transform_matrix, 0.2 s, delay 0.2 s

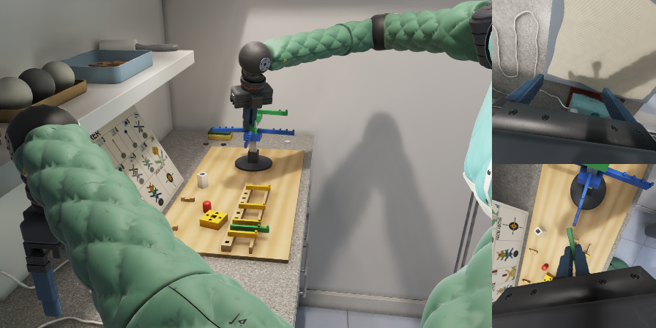R 660 -466 223, 13 -24 -96, -88 -48 0, 7. L 808 303 244, 0 0 -100, 0 100 0, 110. Base. Camera 488 787 642, 13 -91 -40, -99 -14 -2
right matrix: 0.459 -0.879 0.128 0.660 -0.846 -0.476 -0.240 -0.466 0.272 0.002 -0.962 0.223; gripper: 0.007
left matrix: -1.000 0.000 -0.002 0.808 0.000 1.000 0.001 0.303 0.002 0.001 -1.000 0.244; gripper: 0.110
base: 0.000 0.000 0.000

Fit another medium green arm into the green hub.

right matrix: 0.066 -0.998 0.012 0.671 -0.957 -0.067 -0.281 -0.546 0.282 0.007 -0.960 0.253; gripper: 0.000
left matrix: -1.000 0.000 -0.002 0.808 0.000 1.000 0.000 0.302 0.002 0.000 -1.000 0.244
